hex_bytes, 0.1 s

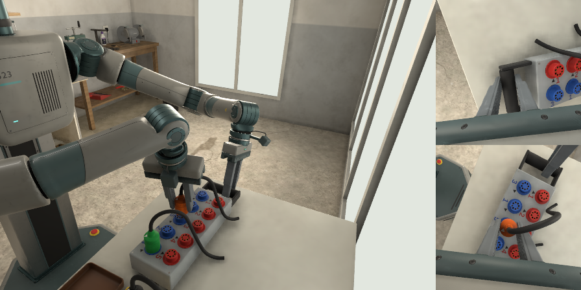R -79 477 556, 5 97 25, 98 0 -20, 34. L 52 557 712, -16 95 -28, -46 -32 -83, 30. Camera 587, 1 48 88, 100 -3 0

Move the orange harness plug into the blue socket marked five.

8037FA806800800800D01800800800800800800FF5
